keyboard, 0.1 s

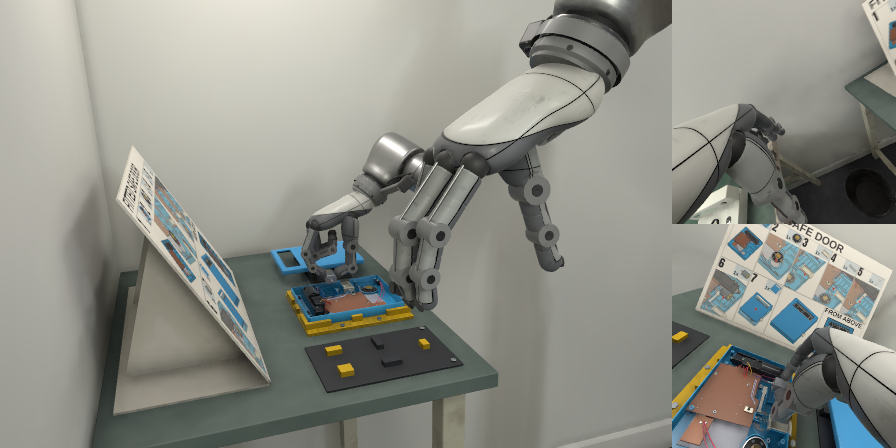R -27 366 921, -10 97 -22, -98 -14 -16, 4, tips 17 37 123, 18 65 125, 7 49 67, -11 47 60. L 100 158 406, 0 100 0, 92 0 39, 104, tips 9 10 133, 25 -112 135, 6 -113 135, -11 -113 131. Base. Camera 410, -1 29 96, 100 4 0

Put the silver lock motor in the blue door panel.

R> f2 x4
